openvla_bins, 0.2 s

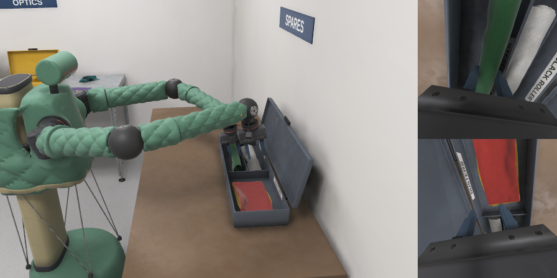R 197 64 1527, 23 88 42, -97 23 3, 50. L 131 73 1836, 20 89 42, 98 -20 -3, 34. Base. Camera 1686, -2 -91 -42

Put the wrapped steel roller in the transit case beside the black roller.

128 128 128 128 128 128 116 123 130 129 127 124 137 57 128 128 128
